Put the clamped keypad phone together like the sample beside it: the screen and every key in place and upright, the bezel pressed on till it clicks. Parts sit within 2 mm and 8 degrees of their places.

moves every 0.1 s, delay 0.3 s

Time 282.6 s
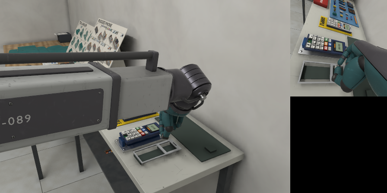C525 R513607402484598485486513598000t518537604i519556604m506535585r491531576l482532568e509551368

R485500504497468496500t499501500
R485500504497468497500r500500499
R484501504497468498500t499500499m500500501l501500501
R485501504496468498500i500499499r500500501
R485500505495468498500m500501502l500500502
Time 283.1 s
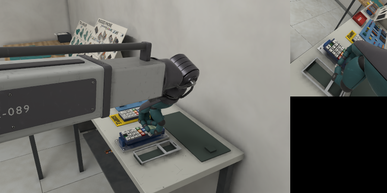C525 R504607404506598481433518572000t518537604i519556604m506535582r491530574l482531566e505549380

R485500505495468499500
R485501504494468501500t500501499
R486502504494468502500t501502499i501497499m500500499r500500499l501501500
R486502504495469501500t501503499m500499497r500500497l501500498
R486502503497471500500m500498496r500499496l501500497
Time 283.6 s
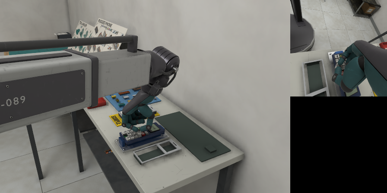C525 R496607406522596483405525517000t517537604i519556603m506535583r491530575l482531568e496549395

R486504502499476500500t500502499r500499496
R488506502500482500500i500498499l501500499
R492505502500489500500t500501499r500500499
R497503501i500499499m500501501l501500502
Rm500501502r500501501
